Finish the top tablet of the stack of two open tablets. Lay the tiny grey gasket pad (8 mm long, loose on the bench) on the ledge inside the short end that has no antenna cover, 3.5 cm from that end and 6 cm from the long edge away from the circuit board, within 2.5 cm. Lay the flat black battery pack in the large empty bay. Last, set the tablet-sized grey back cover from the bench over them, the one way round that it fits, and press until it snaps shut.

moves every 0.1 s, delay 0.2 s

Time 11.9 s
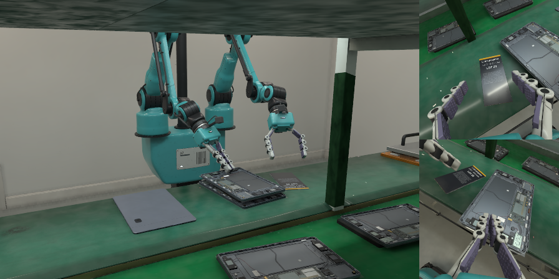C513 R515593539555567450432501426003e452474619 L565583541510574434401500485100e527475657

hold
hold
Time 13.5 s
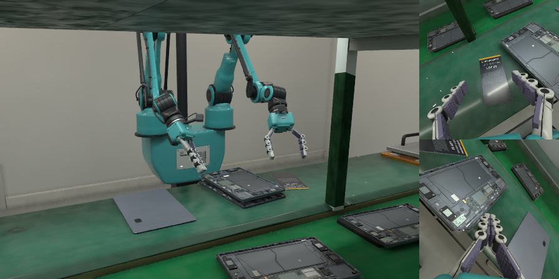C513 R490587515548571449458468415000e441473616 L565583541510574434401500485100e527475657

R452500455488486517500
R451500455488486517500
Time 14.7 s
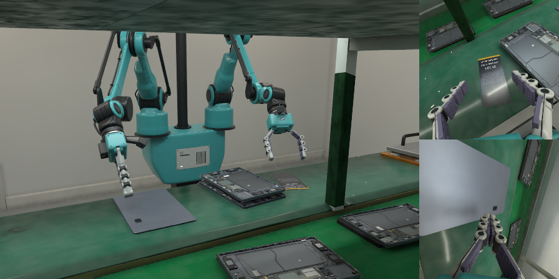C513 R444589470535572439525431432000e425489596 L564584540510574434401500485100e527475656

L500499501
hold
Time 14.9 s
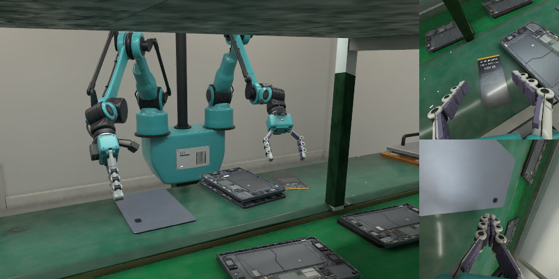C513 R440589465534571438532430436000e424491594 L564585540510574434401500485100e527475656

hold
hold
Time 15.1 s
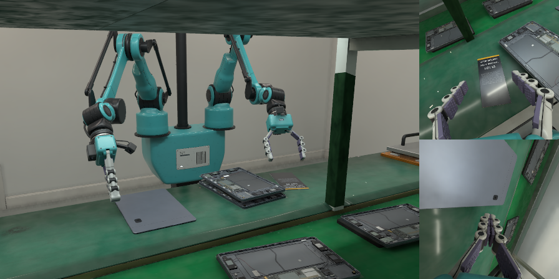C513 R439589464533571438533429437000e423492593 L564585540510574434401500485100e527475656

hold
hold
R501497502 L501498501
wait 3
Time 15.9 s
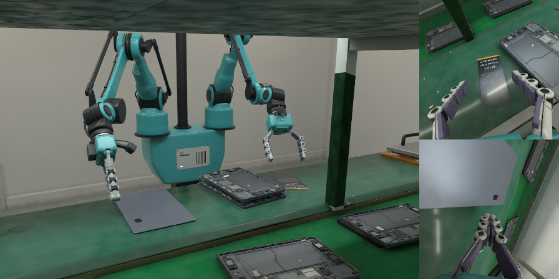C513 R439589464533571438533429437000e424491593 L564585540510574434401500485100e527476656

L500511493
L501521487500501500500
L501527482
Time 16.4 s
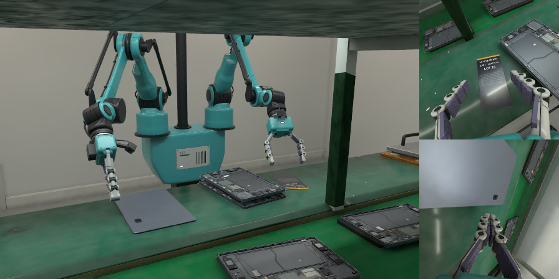C513 R439588464533571438533429437000e424491594 L564588538510574434401500486095e528478653

L501519492
L501512497
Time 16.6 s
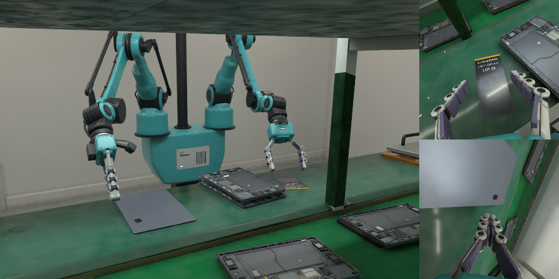C513 R439589464533571438533429437000e424491594 L565593535509574434401500486095e529482648

hold
hold
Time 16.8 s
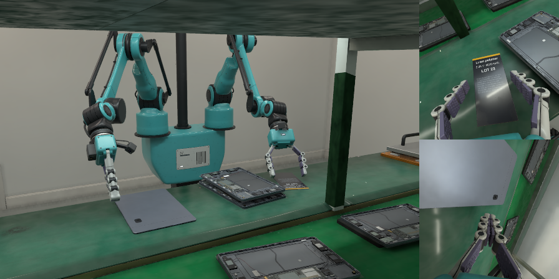C513 R439589464533571438533429437000e424491594 L565597533509574434401500486095e530485645

R501498501
L501498501500500500477
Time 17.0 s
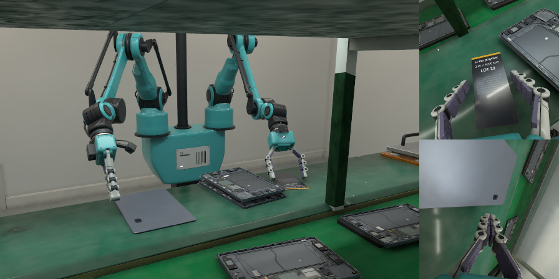C513 R439588464533571438533429437000e424491594 L565599532509574434401500486095e531486644

hold
hold
hold
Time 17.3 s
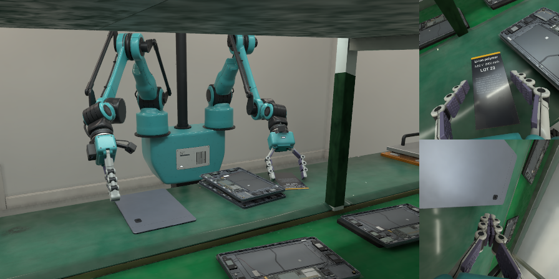C513 R439589464533571438533429437000e424491594 L565599532509574434401500486095e531486644

hold
L500500500
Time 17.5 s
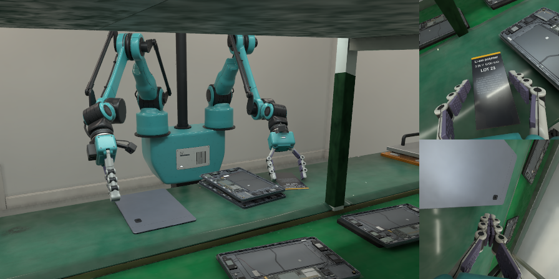C513 R439589464533571437533429437000e424491594 L565599532509574434401500487083e531486644

hold
hold
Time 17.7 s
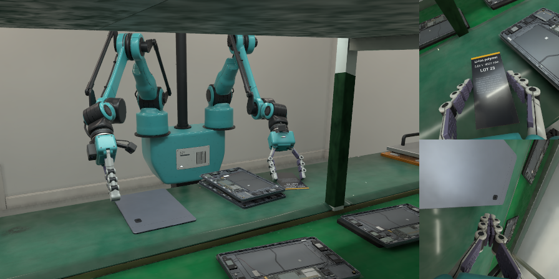C513 R439589464533571437533429437000e424491593 L565599533509574434401500486081e531486644

L500493500
L500485500
L497473499500499500500
L492464499500497500500
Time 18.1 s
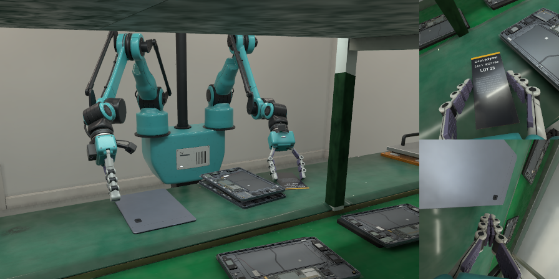C513 R439589464533571438533429437000e424491593 L565598532509574434401500486081e530485645

L479466494500493500500
L465473488500488500500
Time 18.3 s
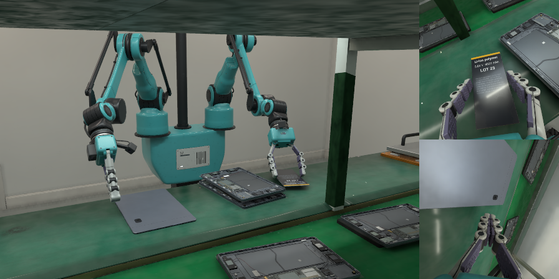C513 R439589464533571438533429437000e424491594 L564593532510575434401500485081e529482648

R500498501 L449484482500484499500
L440491479500481499500
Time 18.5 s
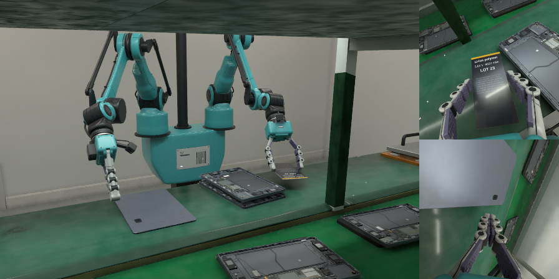C513 R439588464533571437533429437000e424491594 L561589531512575435402500482081e527481649

L435495478500479499500
L437498478499479499500
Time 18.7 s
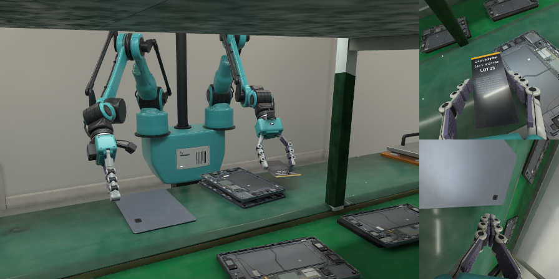C513 R439589464533571438533429437000e424491593 L553586528518575437404500473081e522479649

L446504482499482499500
L459509486499487500500
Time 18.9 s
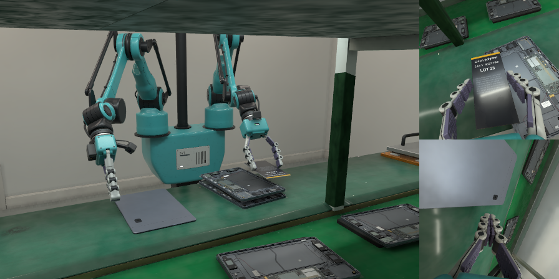C513 R439589464533571438533429437000e424491594 L542586524526575440408501461081e516480647

L476513493
L489513497
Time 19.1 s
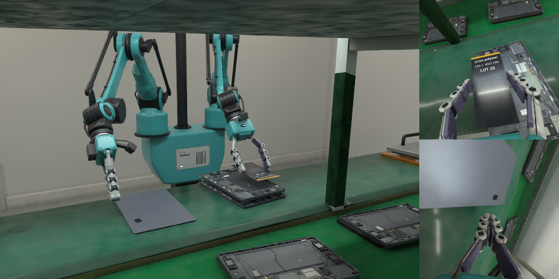C513 R439589464533571438533429437000e424491594 L533587521533575442412502452081e510482644

hold
hold
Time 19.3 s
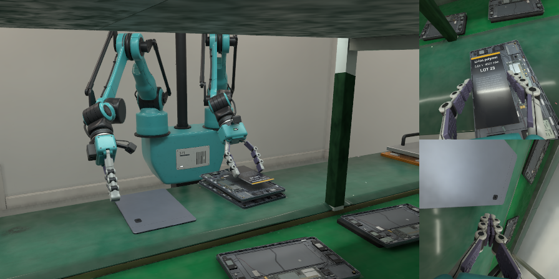C513 R439589464533571438533429437000e424491594 L529590519535575444414502449081e507485641

hold
L500499502500499500500
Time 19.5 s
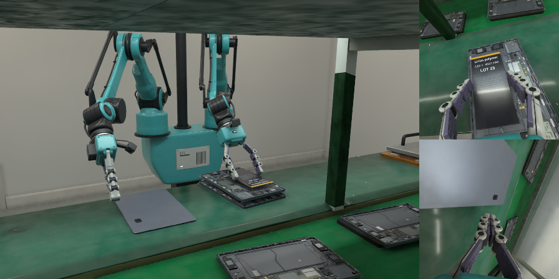C513 R439589464533571438533429437000e424491594 L529591519535575443414501448081e507486640

hold
hold
hold
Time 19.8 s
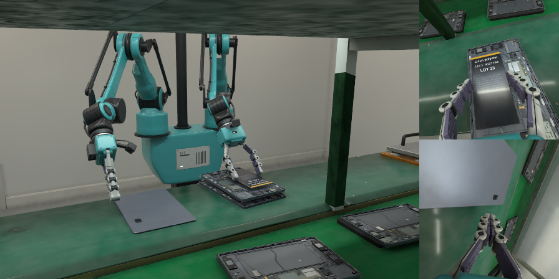C513 R439589464533571438533429437000e424491594 L529592519535575444415501448081e507486639

L500499501
L500501501
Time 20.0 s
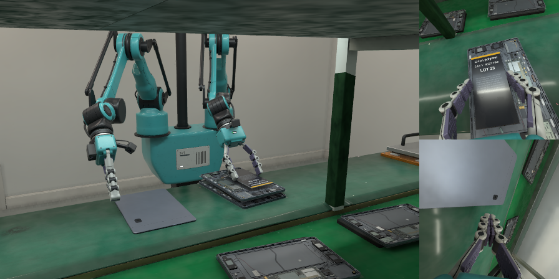C513 R439589464533571438533429437000e424491594 L529592519536575444415501448081e507486639

L500502501
L500502501
L500501501
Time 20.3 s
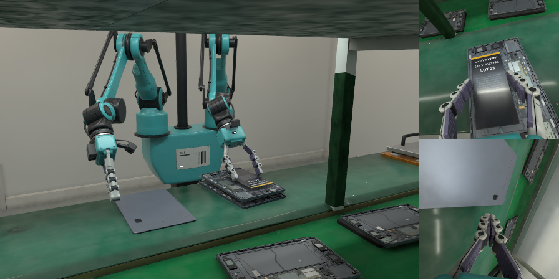C513 R439589464533571438533429437000e424491594 L529592519536575444415501448081e507486639

hold
hold
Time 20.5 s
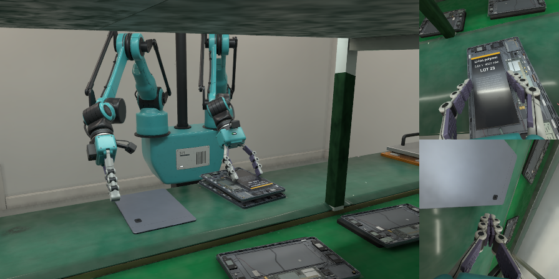C513 R439589464533571438533429437000e424491594 L529593519536575444415501448081e507487639

hold
L500498501500500500510
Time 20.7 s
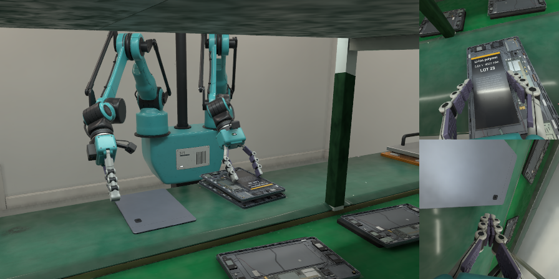C513 R439589464533571438533429437000e424491594 L529593519536575444415501448081e507487639

hold
hold
hold
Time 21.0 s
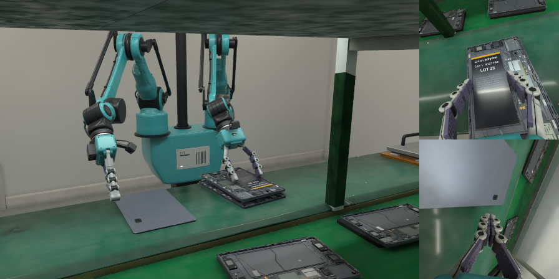C513 R439589464533571438533429437000e424491594 L529593519536575444415501448081e507487639

L501497501
L501492501
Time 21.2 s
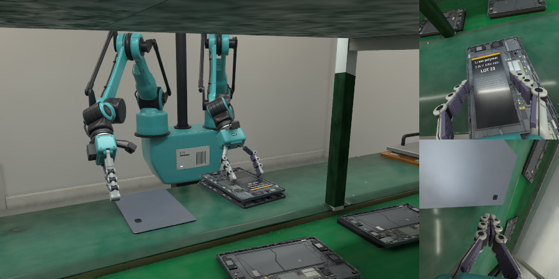C513 R439589464533571438533429437000e424491594 L529593519536575444415501448091e507487638

L499485500500501500460
L493478496501502498460
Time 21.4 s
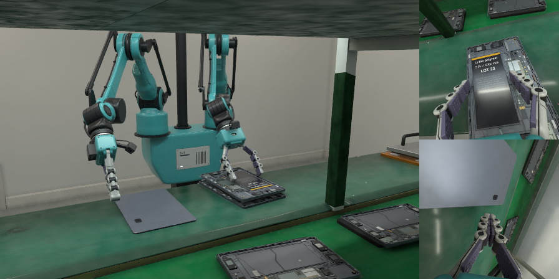C513 R439589464533571438533429437000e424491594 L529593519536575444415502448091e507487639

L484475491502505496460
L470479481504510492500
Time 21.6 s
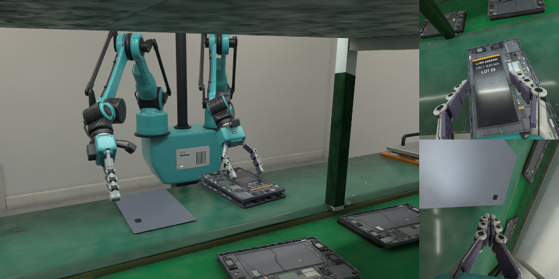C513 R439589464533571438533429437000e424491594 L529591519535575444415502448091e507486639

L457487472506514489460
L447494465508517487460
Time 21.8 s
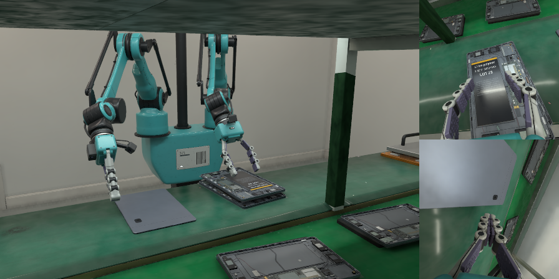C513 R439588464533571437533429437000e424491594 L526587517536575444413505451061e506485640

L442498463509519486460
L440499462508519486460
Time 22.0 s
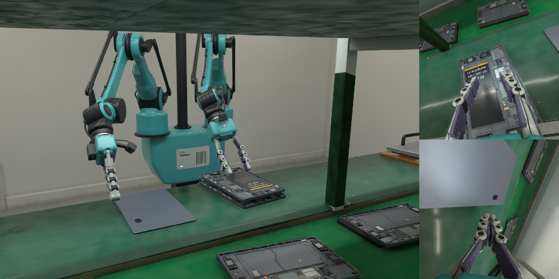C513 R439588464533571437533429437000e424491594 L519585512536575444410512458050e503486639

L440500462508519486479
L441500463508519486500
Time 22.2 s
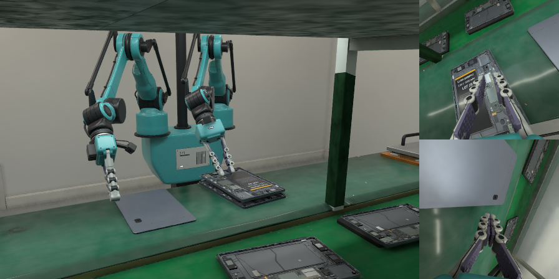C513 R439589464533571438533429437000e424491594 L509585505536575445407521469011e499491636

L444500465508520486500
L454499471508520486500
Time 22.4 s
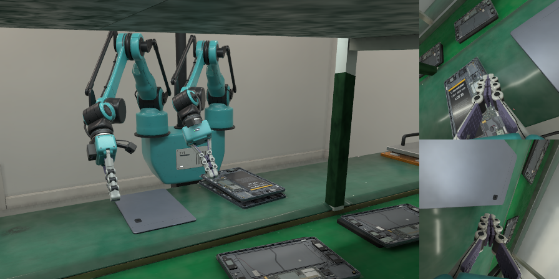C513 R439589464533571438533429437000e424491594 L499585499536575445407530480000e495496632

L466499478508521485500
L480499488510524482500
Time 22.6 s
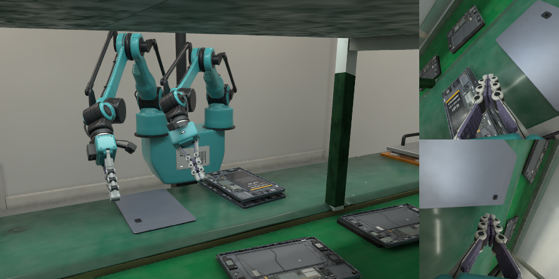C513 R439589464533571438533429437000e424491594 L490586493536575445408538492000e491504628

L491498495513529478500
L497498499516536474500
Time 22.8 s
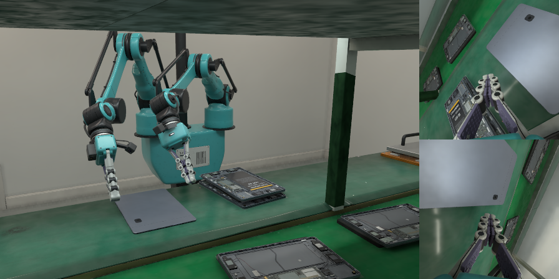C513 R439589464533571438533429437000e424491594 L485586489536575444411546505000e488510625

L500498501519541470500
L501498501520544468500
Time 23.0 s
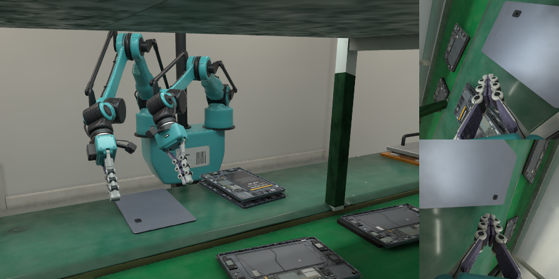C513 R439589464533571438533429437000e424491594 L483586488536575444420556523000e487512624

L501498501521545466500
L501498501521545466500
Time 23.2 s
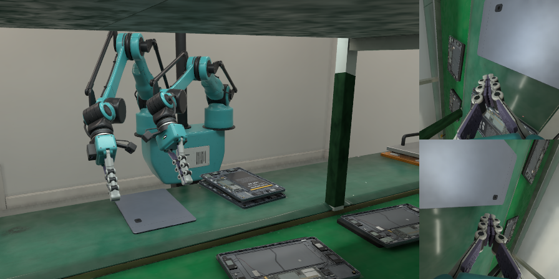C513 R439588464533571438533429437000e424491594 L483586488536575444438564546000e487512624

L500498501521546465500
L500498501521546466500
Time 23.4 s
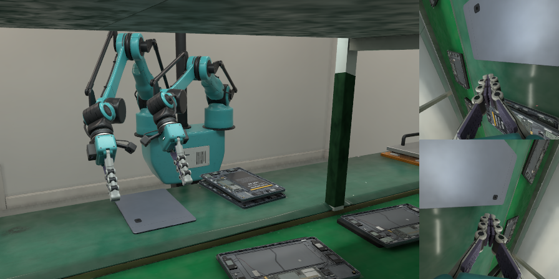C513 R439589464533571438533429437000e424491594 L483586488536575444465566567000e487512624

L500498502521546466500
L501498502521546466500
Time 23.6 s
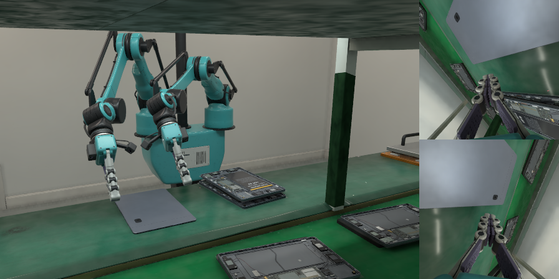C513 R439589464533571438533429437000e424491594 L483586488536575444505558581000e487512624

L501498501521545466500
L501498501519542468500
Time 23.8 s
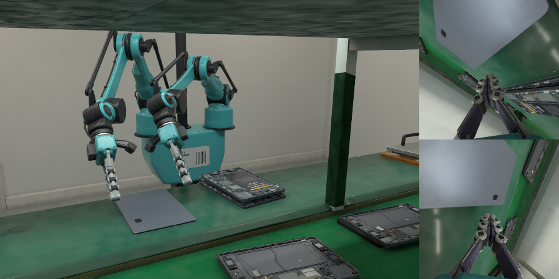C513 R439589464533571438533429437000e424491594 L483586488535575444528548583000e487512624

L500499501517538471500
L500503501511531477500
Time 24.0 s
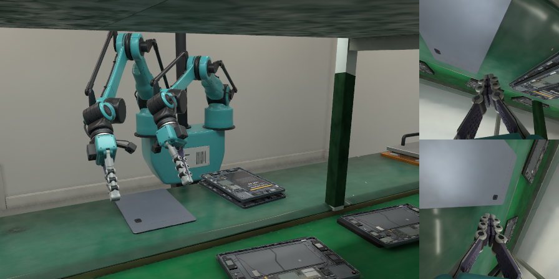C513 R439589464533571438533429437000e424491594 L483586488535575444557531577000e487512624

L500507501505524483500
L500508501501517489500
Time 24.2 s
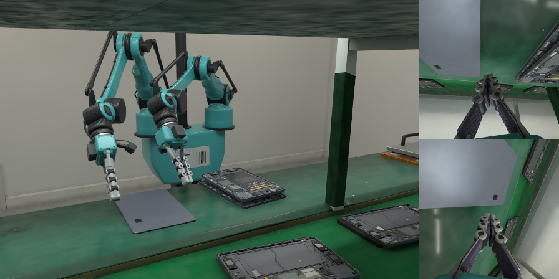C513 R439589464533571438533429437000e424491594 L483586488535574443578510562000e487512624

L500507501499512492500
hold
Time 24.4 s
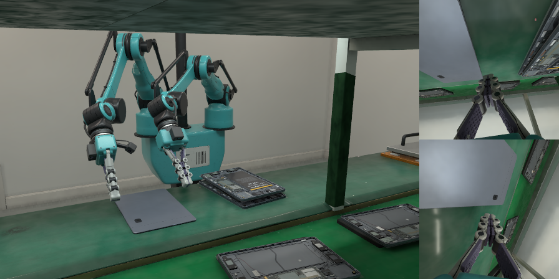C513 R439589464533571438533429437000e424491594 L483588488535573441584504554000e487511625

hold
hold
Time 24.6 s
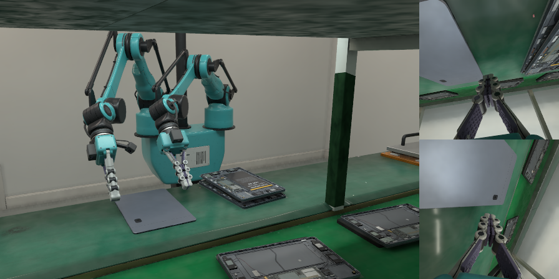C513 R439589464533571438533429437000e424491594 L483589488534571438587500549000e487511625

L501498501500501500500
hold
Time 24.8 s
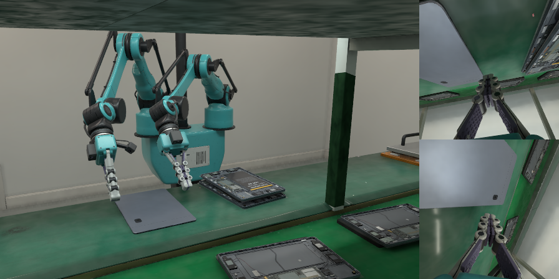C513 R439589464533571438533429437000e424491594 L483589488534571438588500547000e487510625

hold
hold
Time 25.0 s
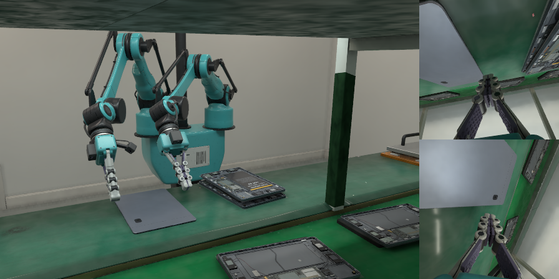C513 R439589464533571438533429437000e424491594 L483589488534571438588500547000e487510625

R500501501 L499501501
R500505501 L498505500
R500512501 L497512500
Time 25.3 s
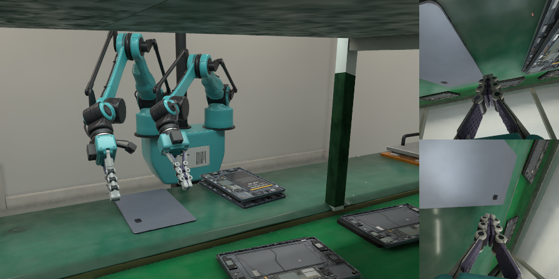C513 R439589464533571438533429437000e424491594 L483589488533571438588500547000e487510625

R500516501 L496516499
R501518502 L496517499
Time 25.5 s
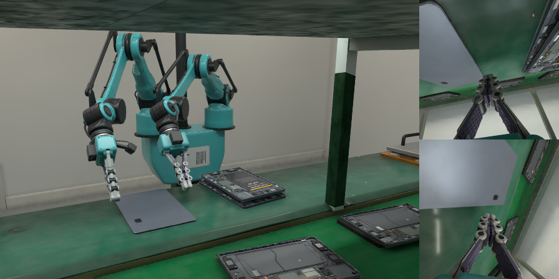C513 R439589464533571437533429437000e424492593 L483590488533571438588500547000e487511625

R501516502 L496515499
R501512502 L497511500
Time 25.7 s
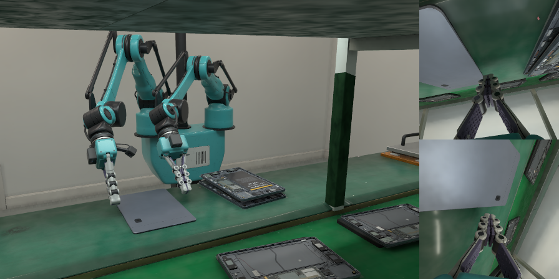C513 R439592464533571437533429437000e424493592 L483593488533571438588500547000e487512624

R502507502 L498507500
R502503502 L497503500
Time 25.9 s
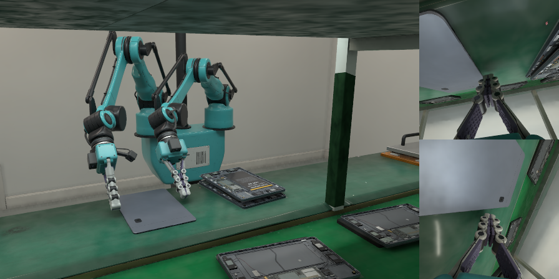C513 R439595464533571437533429438000e424495591 L482596487533571438588500547000e486515623

R504500503 L497500500
R504498503 L496498499
